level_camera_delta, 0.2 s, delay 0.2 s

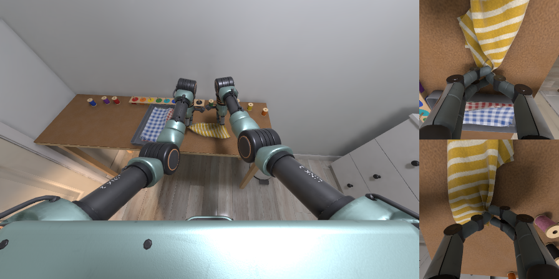R 62 604 519, 0 100 -1, -11 1 99, 0, tips 0 -5 142, 12 7 145, -12 8 145. L -118 598 504, -10 99 1, -7 0 -100, 0, tips 0 3 142, 12 -5 145, -12 -5 145. Base. Head 0 56. Camera 648, 0 83 56, 100 0 0

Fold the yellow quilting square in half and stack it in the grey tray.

R500460499t500515492i500486493m500486494 L500461500t500484490i500514493m500514493 B500500500
